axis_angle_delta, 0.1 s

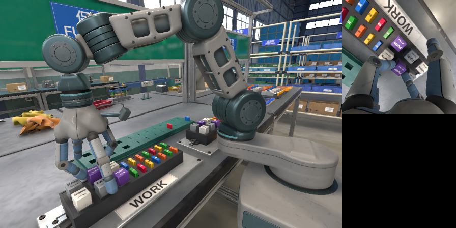R 448 368 91, 0 0 -100, 6 100 0, 28, tips 0 -25 157, 99 0 155, 0 22 158, -99 0 156. Base. Camera 69 504 326, 62 -73 -29, -77 -64 -4

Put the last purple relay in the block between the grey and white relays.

position: 0.0 0.0 0.1; gripper: 3.2; thumb: 0.0 -0.1 0.0; index: 0.0 0.0 0.0; middle: 0.0 0.3 0.0; ring: 0.0 0.0 0.0
base: 0.0 0.0 0.0
